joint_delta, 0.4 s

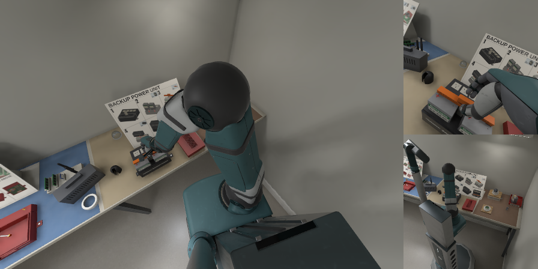R joints -44 16 138 -18 30, 373 344 941, -8 34 -94, 94 34 4, 26, tips 15 26 124, 21 67 125, 4 68 125. Torso joints 631. Base. Camera 8 155 1570, 53 -15 -84, -27 -96 0

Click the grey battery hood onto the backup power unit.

R466492447562507504t500498500i500502500m500502500 B500500500
